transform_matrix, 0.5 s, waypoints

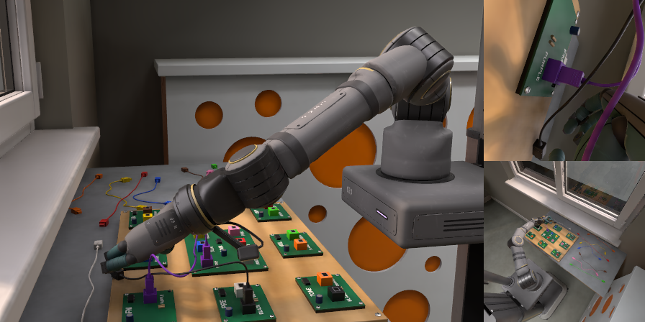R 615 282 846, 44 -66 -60, 82 57 -2, 12, tips 14 22 90, 14 56 91, 6 37 62. Base. Camera 577 965 1133, -17 -96 -22, -98 17 -1
matrix: -0.357 0.821 0.445 0.615 0.485 0.570 -0.663 0.282 -0.798 -0.021 -0.602 0.846; gripper: 0.012; thumb: 0.014 0.022 0.090; index: 0.014 0.056 0.091; middle: 0.006 0.037 0.062
base: 0.000 0.000 0.000

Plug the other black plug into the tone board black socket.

matrix: -0.362 0.821 0.440 0.630 0.492 0.570 -0.658 0.260 -0.792 -0.022 -0.611 0.822; middle: 0.005 0.037 0.062
